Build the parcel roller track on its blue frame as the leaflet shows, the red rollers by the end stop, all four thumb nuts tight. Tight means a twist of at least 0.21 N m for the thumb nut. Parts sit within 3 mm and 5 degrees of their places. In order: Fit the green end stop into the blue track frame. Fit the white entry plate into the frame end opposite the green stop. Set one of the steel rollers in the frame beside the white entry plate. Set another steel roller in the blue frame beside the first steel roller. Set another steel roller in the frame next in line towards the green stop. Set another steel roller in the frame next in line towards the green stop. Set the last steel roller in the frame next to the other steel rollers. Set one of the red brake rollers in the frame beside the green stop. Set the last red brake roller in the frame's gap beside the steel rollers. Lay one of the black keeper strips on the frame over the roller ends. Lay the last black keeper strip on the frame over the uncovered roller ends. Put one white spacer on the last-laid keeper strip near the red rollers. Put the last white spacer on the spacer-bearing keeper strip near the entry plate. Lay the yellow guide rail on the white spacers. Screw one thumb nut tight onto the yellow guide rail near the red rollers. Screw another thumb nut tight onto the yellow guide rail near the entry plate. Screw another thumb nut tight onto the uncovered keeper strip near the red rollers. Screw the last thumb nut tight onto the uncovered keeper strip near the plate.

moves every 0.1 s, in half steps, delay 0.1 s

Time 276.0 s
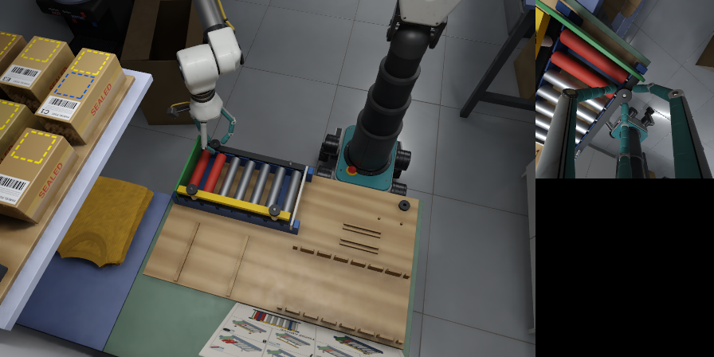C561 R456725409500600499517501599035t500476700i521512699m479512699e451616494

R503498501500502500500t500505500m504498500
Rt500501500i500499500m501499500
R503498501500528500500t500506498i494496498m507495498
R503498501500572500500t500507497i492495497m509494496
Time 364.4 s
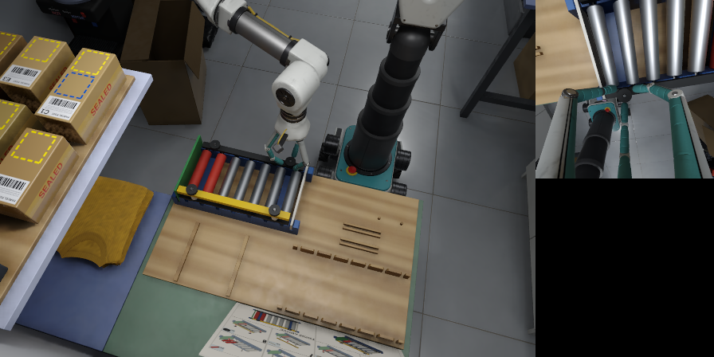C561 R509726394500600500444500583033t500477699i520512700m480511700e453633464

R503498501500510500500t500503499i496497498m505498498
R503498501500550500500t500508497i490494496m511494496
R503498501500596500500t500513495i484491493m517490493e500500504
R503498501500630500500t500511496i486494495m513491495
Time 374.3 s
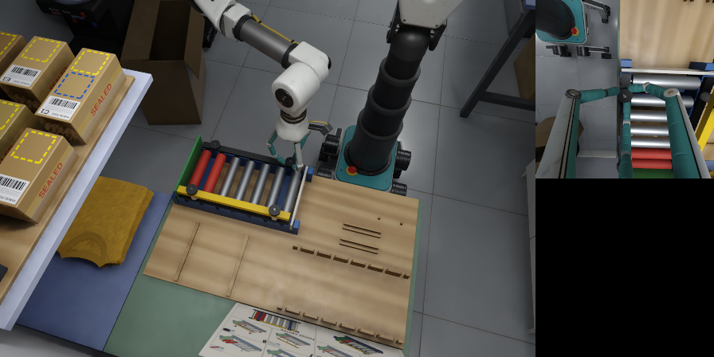C561 R509726394501600500431500428022t500484698i517504698m487513698e456645468

hold
Ri461494484m527472484
R501496502501522502500
R499498503501562502500
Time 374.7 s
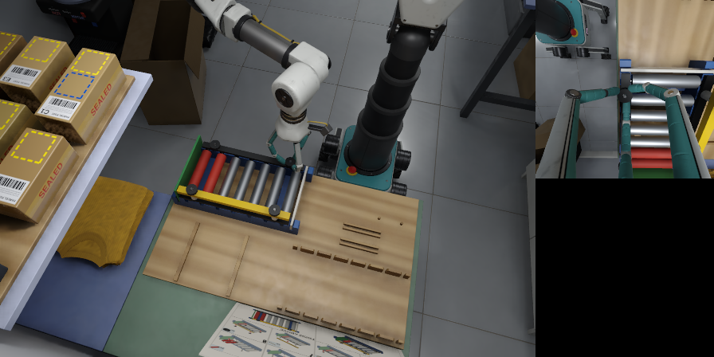C561 R509726394501600500430500429021t500484698i517504698m487512699e456645468

R500498504501576502500i461495484m527472484
R500498504500558500500
Ri460497484m526470484
hold
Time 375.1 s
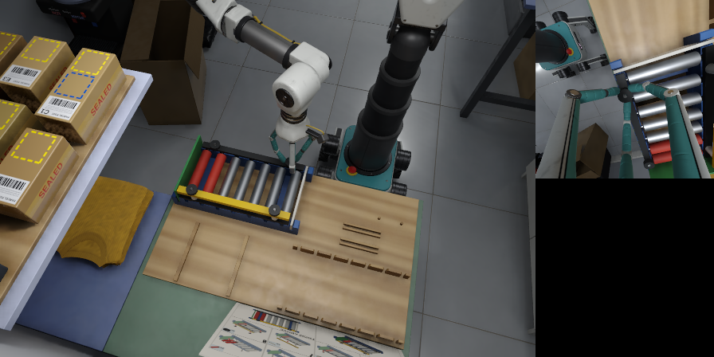C561 R509726394501600500410500456022t500484698i517503698m488513698e457646469

Ri459499484m524467484
hold
Rt501517494i469494488m522480489
R497496503501502502500t500506498i489500497m507491497
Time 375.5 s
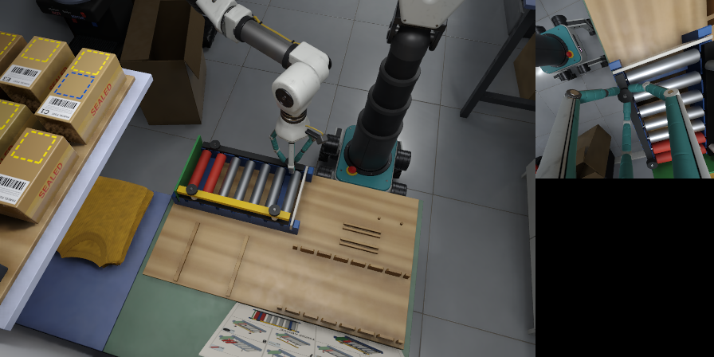C561 R509726394501600500409501458022t500484698i517503698m488513699e457646469

Rt500499500i501500500m499500500
R499496503t500499500i501501500m498500500
R501494502500502500500t500499500i500502500m497501500
R501482502t500499500i500503500m497501500
R499468503t500495500i503506500m494503500
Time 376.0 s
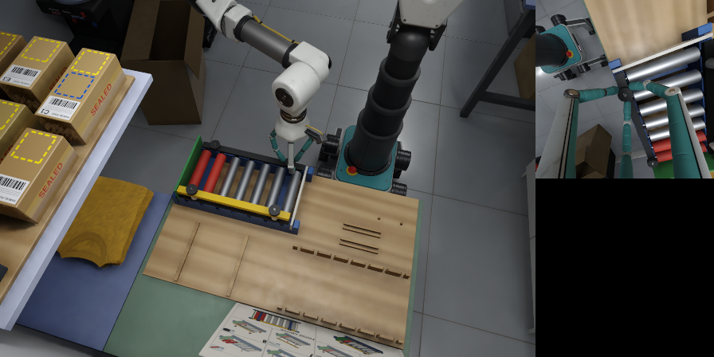C561 R509726394500600500409500459027t500481698i521503699m486514699e457646469

R492454508500496500500t500487500i507511500m489503500e489468509
R483448516500488500500t500488501m490501501e483456522
R459446532500476500500t500494501i504506501m493500501
R436448550500462500500i500502501
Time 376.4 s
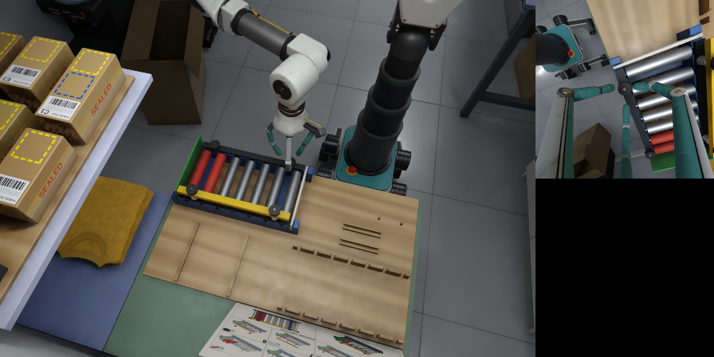C561 R507720395500600500409500458047t500469699i527513699m476517699e455642470

R409450568500448500500
R392450579500438500500
R382450586500432500500m499499500
R381450588500430500500
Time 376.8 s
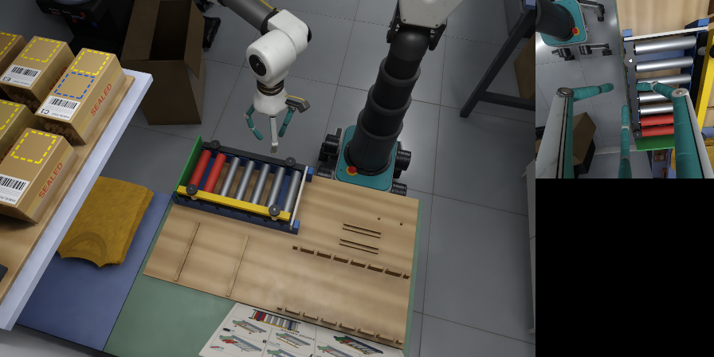C561 R494712404500600500424500435049t500469699i527515700m474516700e451628485

R389450583501436502500
R402448571501444502500
R428448551501458502500
R452452535500470500500
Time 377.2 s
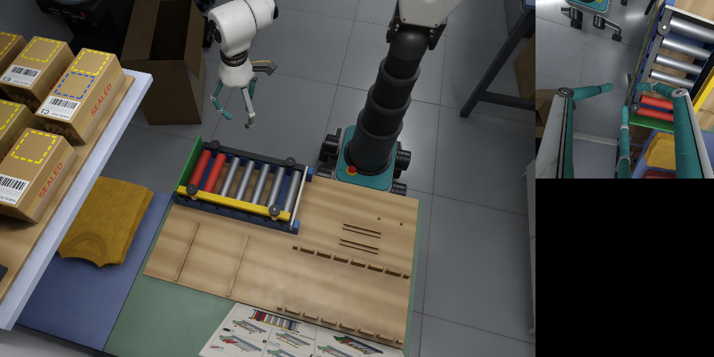C561 R474704418500600499453500412049t500469699i527515700m473515700e452608504

R478466520
hold
hold
hold
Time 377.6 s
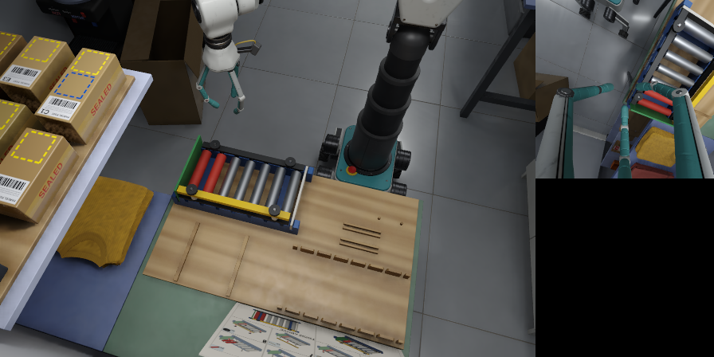C561 R468698423501600499464499407049t500469699i527515700m473515700e455601511

hold
hold
hold
hold
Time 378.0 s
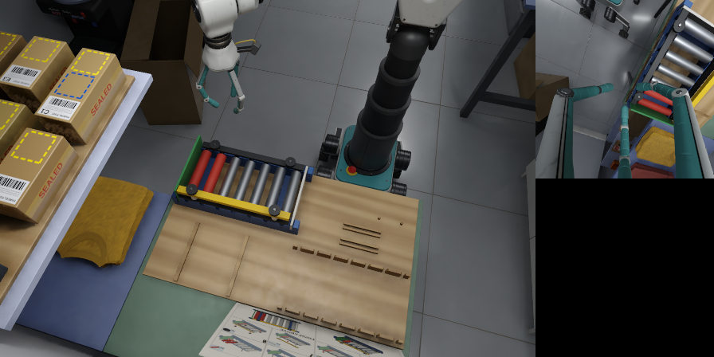C561 R468698423500600499464500407049t500469699i527515700m473515700e455601511

hold
hold
hold
hold
